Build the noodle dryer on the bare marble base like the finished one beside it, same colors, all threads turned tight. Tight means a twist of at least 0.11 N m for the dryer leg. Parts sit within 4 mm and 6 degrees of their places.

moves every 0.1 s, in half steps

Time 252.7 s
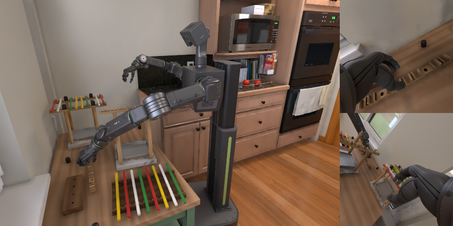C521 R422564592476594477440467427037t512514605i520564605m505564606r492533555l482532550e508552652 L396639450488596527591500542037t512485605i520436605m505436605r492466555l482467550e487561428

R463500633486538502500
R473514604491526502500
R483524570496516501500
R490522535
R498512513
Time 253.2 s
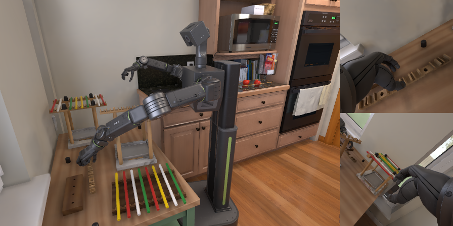C521 R416566613471592475428462442037t512514605i520564605m505564606r492533555l482532550e513557654 L396639450488596527591500542037t512485605i520436605m505436605r492466555l482467550e487561428

R501502502
hold
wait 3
R503496495 L502500496
hold
hold
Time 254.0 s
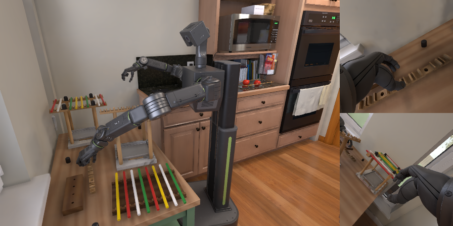C521 R416567614470592476428462442037t512514605i520564605m505564606r492533555l482532550e513557654 L396639449488596527591500542037t512485605i520436605m505436605r492466555l482467550e487561428

hold
hold
L504514499
L506530500
L506546500
L503550500
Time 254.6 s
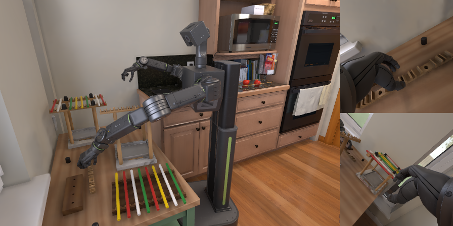C521 R416567614470592476428462442037t512514605i520564605m505564606r492533555l482532550e513557654 L396643449488596527591500542037t513485605i520436605m505436605r492466555l482467550e486564429

L503548500
L504540499
L504524499
hold
hold
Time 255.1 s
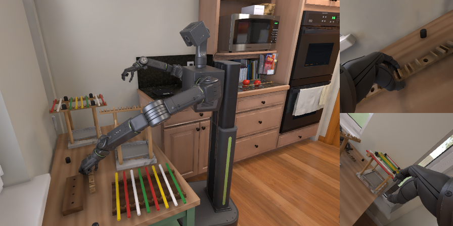C521 R416567613470592476428462442037t512514605i520564605m505564606r492533555l482532550e513557654 L397651449488596527591500542037t512485605i520436605m505436605r492466555l482467550e486569432

hold
L502500499t500497500i500503500m500502500
L502502499t500495500i500505500m500505500
Lt500495500
Lt500495500i500505500m500504500
Lt500496500i500505500m500504500
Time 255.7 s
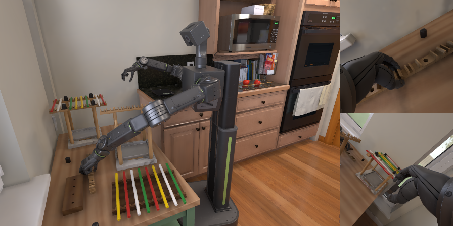C521 R416567614470592476428462442037t512514605i520564605m505564606r492533555l482532550e513557654 L396651449488596527591500542027t513480605i520442605m505440605r492466555l482467550e485570432

Lt500496500m500504500
Lt500495500i500505500m500504500
Lt500495500i500505500m500504500
Lt500501500i499500500m500504501
L504496499m500504500
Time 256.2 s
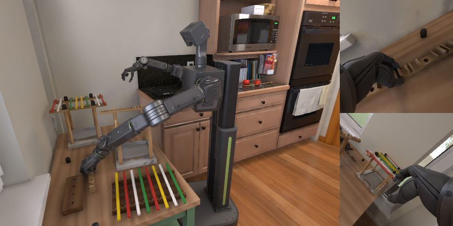C521 R416567614470592476428462442037t512514605i520564605m505564606r492533555l482532550e513557654 L396651449488596527591500542019t513477605i521446606m505445605r492466555l482467550e485570432

L504480499500502500500t500491498i499505499m500501499
L503454500500506500500t502481495i499510498m499505498r500500498l500500498
L503416500501520502500t503473491i498513496m499508496l501500498
L506382500501534502500t503474490i498514495m499511495r500500497
L507356499500548500500i498515495l501500498
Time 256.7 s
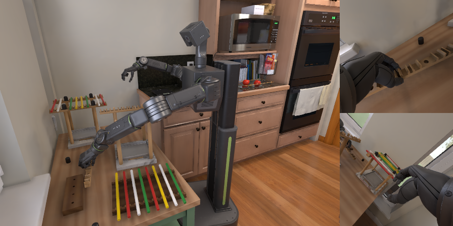C521 R415567614470592476428462442037t512514605i520564605m505564606r492533555l482532550e513557654 L397640449490596528594500534017t512475605i520446606m505446605r492466553l483467548e488562427

L510342502500558500500r500500498
L512334505500570500500r500500498l500500498
L518332506503576500500r500500498l500500498
L525332508503582500500
L536336511503584500500t504475490r500500498l500500498
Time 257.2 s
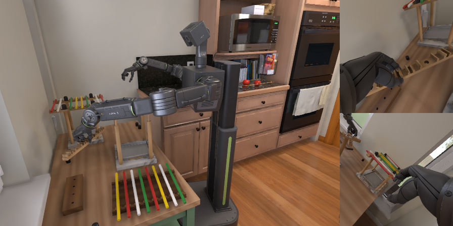C521 R416567613470592476428462442037t512514605i520564605m505564606r492533555l482532550e513557654 L399609450503596529600500491016t512475605i520446606m505446605r492466551l482467545e494554420

L554342517503586500500e493460511
L573356524501584502500e495452507
L604392533500584500500r500499499l500499499e515456490
L630434539500580500500e537476469
L650466544502576499500e552490456
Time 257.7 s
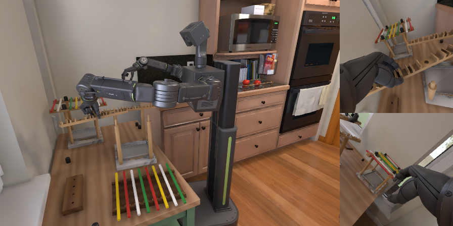C521 R415567614470592476428462442037t512514605i520564605m505564606r492533555l482532550e513557654 L417578456520596520571500430016t512475605i520446606m505446605r492466548l482466543e497545418

R503496497 L655484544502572499500i497515494r499499499l500499500e556496455
L651492542500564497500e560486460
L640500539500554497500e557488465
L608514529502536496500e543498474
L571528519502520496500
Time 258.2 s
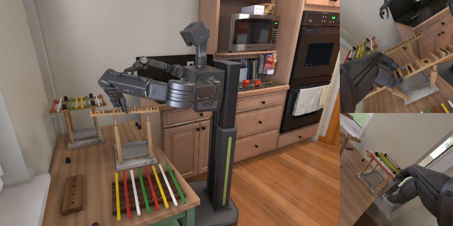C521 R416567613470592476428462442037t512514605i520564605m505564606r492533555l482532550e513557654 L446577464526596510537500407016t512475605i519446606m505446605r491465548l482465543e510543409

L536526509
L515516503502504499500
hold
hold
hold
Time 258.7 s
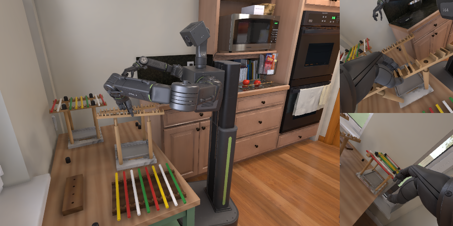C521 R415567613470592476428462442037t512514605i520564605m505564606r492533555l482532550e513557654 L452581466528596509531500405016t512475605i519446606m505446605r491465548l482465543e512545408

L502502499503498495500
L502508499506496492500
L502518499506496492500
L503526500
L503532500
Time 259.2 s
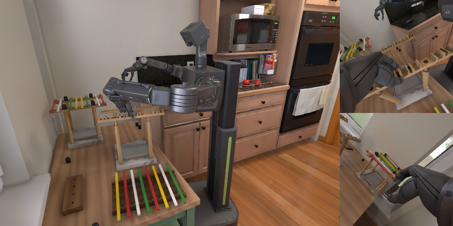C521 R415567613470592476428462442037t512514605i520564605m505564606r492533555l482532550e513557654 L452583466532594513532502405016t512475605i519446606m505446605r491465548l482465543e511547408

L503534500
L503534497
L503532497
hold
L503510500
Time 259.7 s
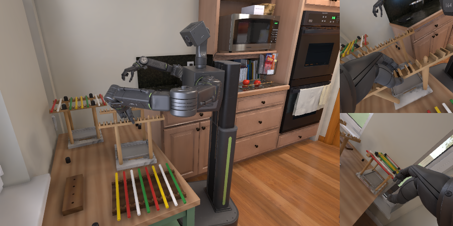C521 R416567613470592476428462442037t512514605i520564605m505564606r492533555l482532550e513557654 L452590466532594513533502405016t512475605i519446606m504446605r491465548l482465543e511550407

hold
hold
hold
R509514489502494499500 L502500499t503481494i499512496m500508497r500499499
R516534481505488496500 L502498499t501493498i500504499m500503499
R524568469508478494500 Lt500501500i500499500m500499500r500501500
